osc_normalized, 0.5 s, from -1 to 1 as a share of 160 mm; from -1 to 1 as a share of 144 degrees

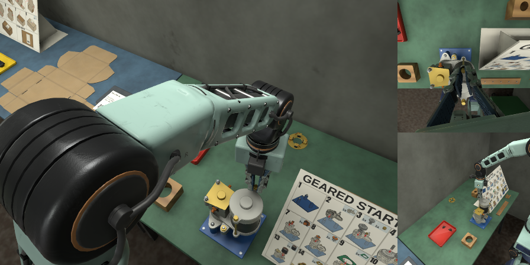R 474 -30 1074, -2 0 -100, 27 -96 0, 9. Base. Camera 163 -159 1719, 45 42 -79, 58 -81 -10

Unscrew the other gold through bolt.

[0.001, 0.002, 0.002, 0.003, -0.001, 0.446, 0.91, 0.000, 0.000, 0.000]
